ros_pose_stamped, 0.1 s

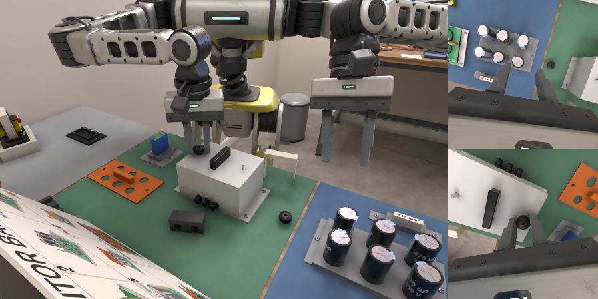R 400 0 101, 0 0 -100, 29 -96 0, 24. L 474 275 162, 41 5 -91, -28 -94 -18, 45. Base. Camera 863 171 408, -82 -20 -54, -22 97 -2
right_pose: {position: {x: 0.4001, y: -0.0005, z: 0.1007}, orientation: {x: 0.989, y: 0.145, z: -0.001, w: 0.002}}
right_gripper: {position: 0.0244}
left_pose: {position: {x: 0.4741, y: 0.2746, z: 0.1625}, orientation: {x: -0.965, y: 0.159, z: -0.201, w: 0.060}}
left_gripper: {position: 0.0451}
base: {forward: 0.0000, left: 0.0000, turn_left: 0.000}

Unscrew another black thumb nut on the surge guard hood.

right_pose: {position: {x: 0.4002, y: -0.0003, z: 0.1004}, orientation: {x: 0.927, y: 0.376, z: 0.000, w: 0.002}}
right_gripper: {position: 0.0000}
